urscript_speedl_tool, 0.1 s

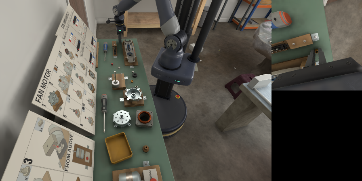R -95 633 1101, 0 100 0, -16 0 99, 13. Base. Camera 652, 4 75 67, 100 -5 0

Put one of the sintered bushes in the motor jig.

speedl(in_tool([-0.002, -0.001, -0.039, 0.00, 0.00, 0.00]), a=5)
rq_move(255)
set_base([0.000, 0.000, 0.00])
